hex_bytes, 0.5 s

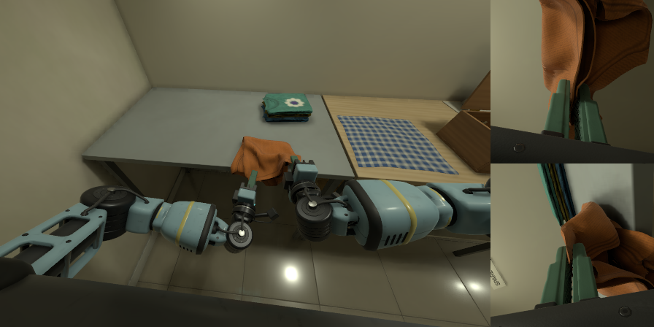R 151 376 340, 5 23 97, -3 97 -23, 4. L 30 449 339, 24 -1 97, 1 100 0, 7. Base. Head 6 49. Camera 1253, 0 75 66, 100 0 0

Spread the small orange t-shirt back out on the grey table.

79D9DA7E09647737ECF957B175E7C774C7C17F2F4F800800800800800
